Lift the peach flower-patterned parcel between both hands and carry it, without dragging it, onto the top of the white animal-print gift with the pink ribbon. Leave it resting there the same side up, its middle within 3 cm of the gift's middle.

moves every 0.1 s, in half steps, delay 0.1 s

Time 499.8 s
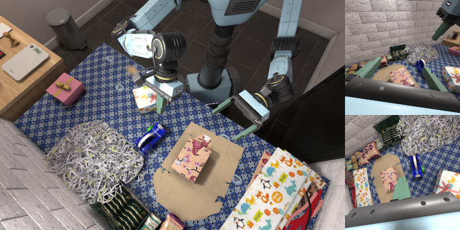C568 R488631306484588455427520565000e458621380 L542635295417522450454522586110e619646387

R525470425497478501500 L482464486524496523500e491470487
R516502429498484499500 L467470481520496522500e477460484
R505524446498492499500 L460484477513498514500e474454485
R501532467 L464496477505500507500e473454486
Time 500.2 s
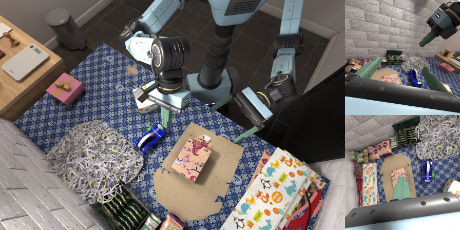C568 R494623290492588453417520552000e468615371 L539627292414516451450498586110e617640383

R500522487 L480500487
R499508497 L493500496500498500500
hold
hold
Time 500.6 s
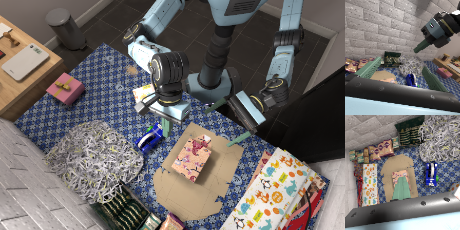C568 R494627286492588452417520551000e470617370 L533626289414514451450494586110e614634382

R500502500500498500500
Re491488504 L500500500
R500500500e482472509
Re482468509
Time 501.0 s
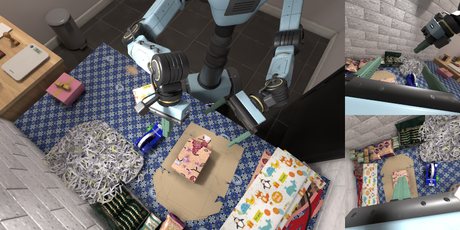C568 R494628286492588452416520551000e469616370 L534626289414514450449494586110e614634382

Re485470508
Re485468508
Re489466508
hold
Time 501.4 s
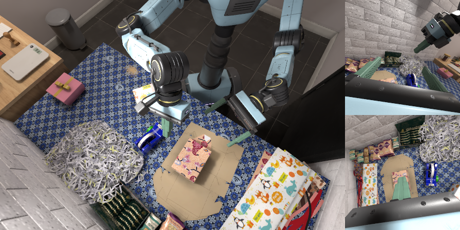C568 R494628286492588452416520551000e466609372 L534626289414514450449494586110e614634382

R497500501
hold
R500500500
hold
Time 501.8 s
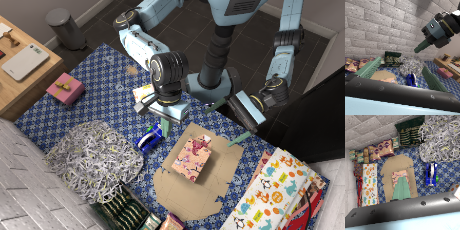C568 R493628286492588452416521551000e464606373 L534626289414514450449494586110e614634382

hold
R500504500 L500502500
R500512500e500504500 L500510500e500508500
R500520500e500516500 L500522500e498520499
R500530500e500528500 L501534498e498532499
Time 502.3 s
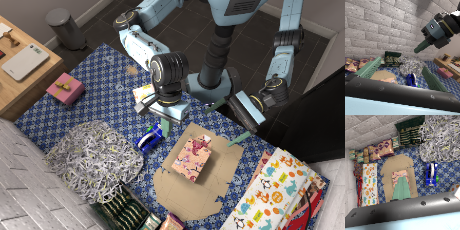C568 R494629286493588452416521551000e464607373 L534627289414514450449494586110e614634382

R500540500e500538500 L500540500e500538500
R500546500e500542500 L500544500e500540500
R500544500e500540500 L500544500e500540500
R500542500e500538500 L500542500e498540499
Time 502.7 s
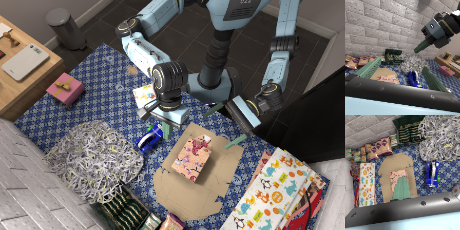C568 R494637286493588452416521551000e464614373 L534635289414514450449495586110e614642382

R500538500e500538500 L500538500e498538499
R500536500e501538498 L500536500e498536499
R500536500e501536498 L500536500e500536500
R500536500e501536498 L500536500e500536500
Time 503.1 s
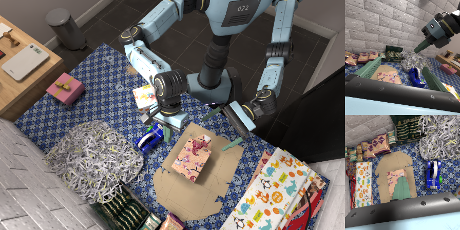C568 R494645286493587452416521551000e464623373 L534644289414514450449494586110e614651382

R500536500e500536500 L500536500e500536500
R500536500e500536500 L500536500e500536500
R500538500e500536500 L500538500e500536500
R500534500e500534500 L500534500e501534498
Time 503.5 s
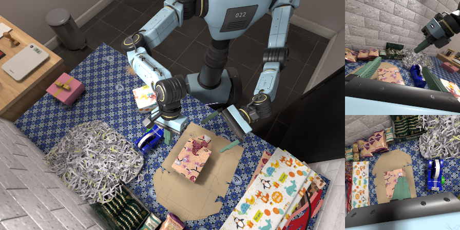C568 R494653286493588452416521551000e464631373 L534652289414514450449494586110e614658382

R500534500e501534498 L500534500e501534498
R500536500e501536498 L500534500e500536500
R500536500e501536498 L500536500e498536499
R500536500e500536500 L500536500e498536499
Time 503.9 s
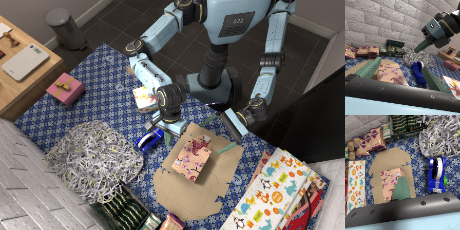C568 R494661286493588452416520551000e464638373 L534660289414514450449494586110e614666382

R500536500e500536500 L500538500e500536500
R500536500e500536500 L500536500e500536500
R500536500e500536500 L500536500e500536500
R500536500e500534500 L500534500e500536500
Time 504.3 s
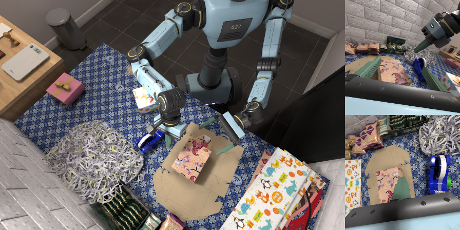C568 R494669286493588452416521551000e464646373 L534668289414514450449494586110e614674382

R500536500e501536498 L500536500e500536500
R500534500e501536498 L500534500e500534500
R500534500e501534498 L500534500e500534500
R500532500e501532498 L500532500e501534498
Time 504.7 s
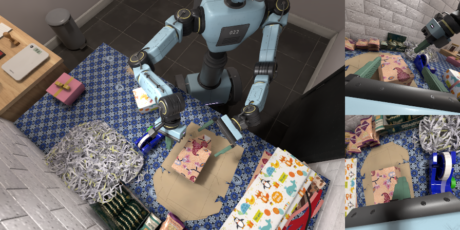C568 R494677286493588452416521551000e464654373 L534675289414514450449494586110e614682382

R500528500e503532499 L500528500e501534498
R500518500e504524497 L500518500e501524498
Le502510496
hold
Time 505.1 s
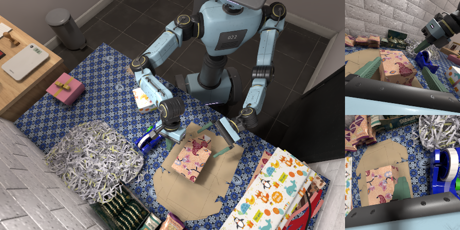C568 R494683286493588452416520551000e464661373 L534681289414514450449494586110e614688382

hold
hold
R507510486500496500500 L501510494500496500500
R515520472500490500500 L500522487500490500500
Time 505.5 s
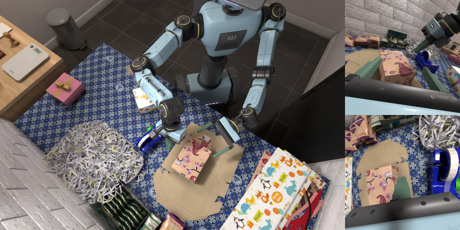C568 R494682286493588452416521551000e465661373 L534681289414514450449494586110e614688382

R516538472 L497540487502490501500e498510504
R514550482500494500500 L495550493
R510552489 L492552498500498500500
R509546491 L486546502
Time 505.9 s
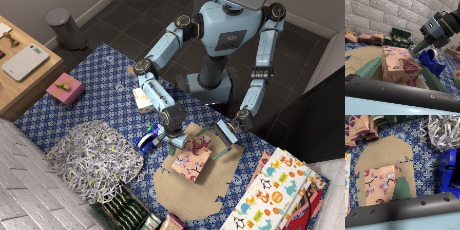C568 R497689281495588452414520546000e468664371 L533688287417514446444494583110e613690382

R514530489 L480528503
R520516488 L476514503
R520506492 L479506505
R517502497 L485502508e501498498
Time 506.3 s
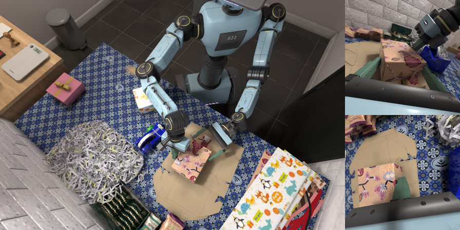C568 R499696278495588452413520546000e470667369 L530695287418514445444494583110e609691384

R517502497 L484502510
hold
hold
hold
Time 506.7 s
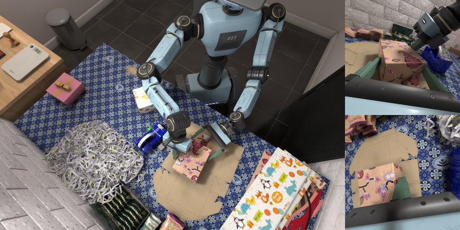C568 R500696278494588452414520547000e471667369 L529695287419514443442494581110e610691384

R513498500 L488496510
R513486500e503482499 L488484510e496480500
R513474500e503468499 L488472510e496468500
R512468499e501468498 L488466510e493466501
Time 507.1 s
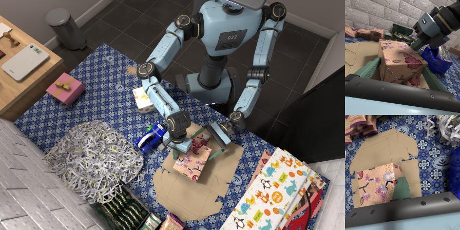C568 R500695278494588452414519546000e471665369 L529694287419514443442494581110e610690384

R511484501 L488482510e493480501
R512494499
hold
hold
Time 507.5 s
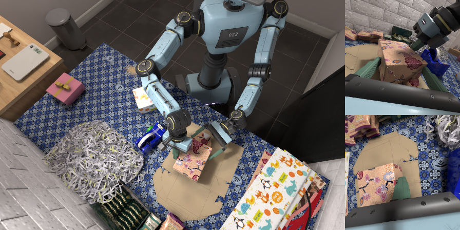C568 R500692278494588452414519546000e471661369 L529691287419514443442494581110e610686384

hold
R515494501 L488494510
R518490500 L488490510
R521486499 L488486510
R519482498 L487482512
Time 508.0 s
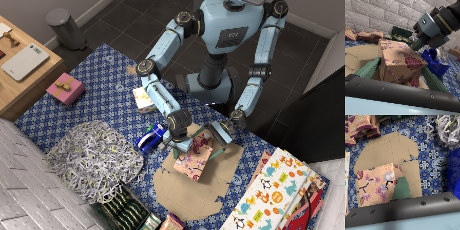C568 R501691278494588452414519547000e471661368 L529690287419514443442494581110e610686384

R518482500 L486480511
R516484499 L485482512
R515490501 L485488512
hold
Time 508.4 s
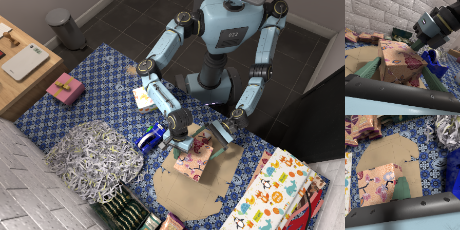C568 R501689277494588452414519547000e472660368 L529688287419514443441494581110e611685383

R515496501
hold
R516494499 L486494511
R516488499e504492497 L486488511e491488500
R515476501e504478497 L485474512e491474500
R515460501e503464499 L485460512e493460501
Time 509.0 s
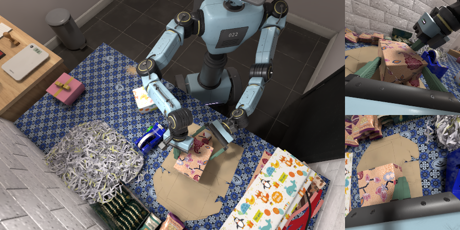C568 R501688277494588452414519547000e472659368 L529687287419514443442494581110e611685383

R515448501e504456497 L485448512e494452499
R516444499e506454496 L486442511e494450499
R515448501e505456498 L485448512e494452499
R515454501e504458497 L485454512e493454501
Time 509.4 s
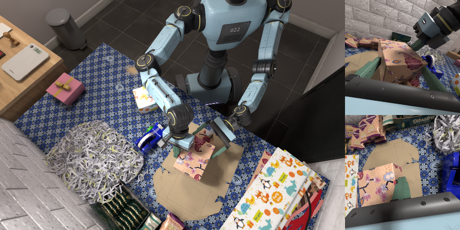C568 R501679277494588452414519547000e472650368 L529677287419514443442494581110e611676383

R515458501e503460499 L485456512e493456501
R516458499e504460497 L486458511e491456500
R516458499e504460497 L486458511e491458500
R515460501e503464499 L485460512e492460503
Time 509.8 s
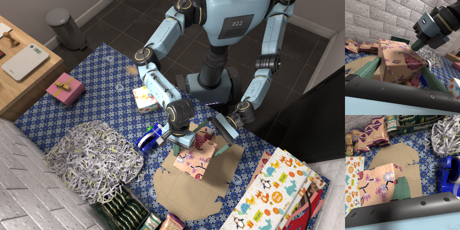C568 R501670277494588452414519547000e472641368 L529668287419514443442494581110e611667383

R515456501e503462499 L485456512e493456501
R515456501e503458499 L485454512e493454501
R515462501e503460499 L485462512e490458502
R515478501e501472498 L485476512e489468503
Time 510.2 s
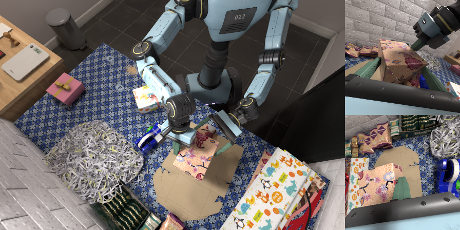C568 R501661278494588452414519547000e472633368 L529660287419514443442494581110e611658383

hold
hold
hold
hold
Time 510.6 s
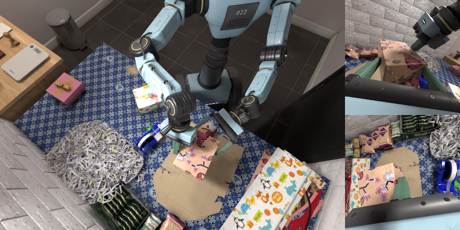C568 R501659278494588452414519547000e472629368 L529658287419514443442494581110e611655383

hold
hold
R516494499e505508498
Re515528492
R518496500e521538490
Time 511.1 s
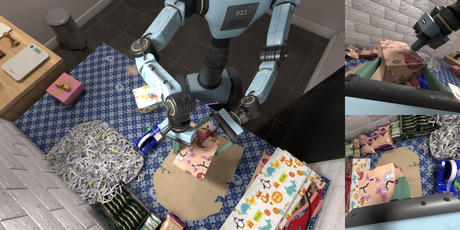C568 R501659278494588452414519547000e472630368 L529657287419514443441494581110e611655383

Re522538491
Re525538490
Re529542492
Re530540493
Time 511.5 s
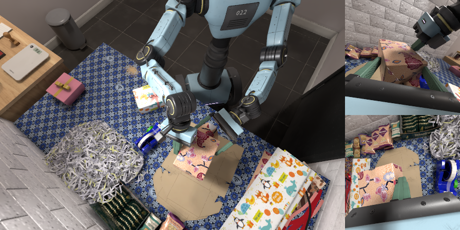C568 R501659278494588452414519547000e476638366 L529657287419514443441494581110e611655383

Re533536492
Re536534491
R516496499e538530492
Re542530492
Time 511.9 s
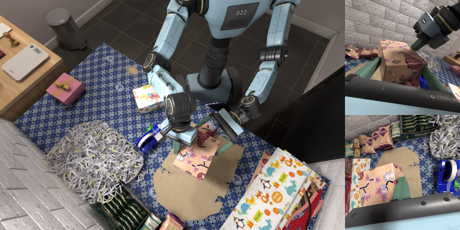C568 R501659278493588453414519547000e482646365 L529657287419514443441494581110e611655383

Re544528493
hold
Re517508497
hold
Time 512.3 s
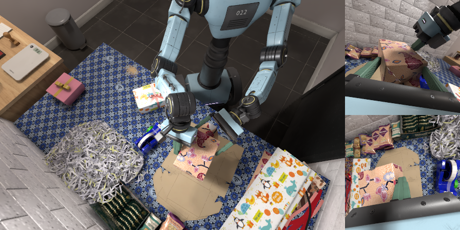C568 R501659277493588453414519547000e489651364 L529657287419514443441494581110e611655383

hold
R509498513499498497500 L477496524500510500500
R499498529499500497500 L467496537500512500500
R489498544497502496500 L460496552500514500500
